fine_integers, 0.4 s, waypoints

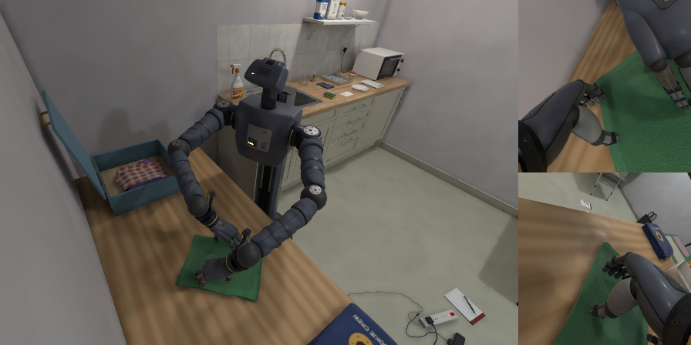R 537 96 845, 0 0 -100, -30 95 0, 71, tips 15 4 125, 21 89 125, 4 90 125, -12 90 122, -26 88 109. L 686 143 845, 1 -2 -100, -36 93 -2, 70, tips 15 -4 125, 21 -89 126, 4 -89 125, -13 -90 121, -27 -88 109. Base. Camera 1049 419 1690, -72 -31 -62, -45 89 9
53691,9589,84491,4735,-31046,30,7064,1526,395,12454,2111,8942,12532,405,8977,12529,-1234,8971,12179,-2634,8833,10933,68574,14292,84533,-5815,30811,-296,7004,1460,-444,12454,2115,-8948,12560,413,-8948,12508,-1290,-9044,12136,-2689,-8835,10937,0,0,0

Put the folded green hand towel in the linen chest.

53593,10351,84419,4885,-31012,42,7067,1532,398,12455,2106,8915,12521,411,9003,12527,-1231,8991,12179,-2714,9183,10798,68366,15131,84440,-5950,30787,-297,7004,1464,-436,12454,2110,-8915,12551,419,-8924,12506,-1286,-9063,12136,-2736,-9131,10826,0,0,0
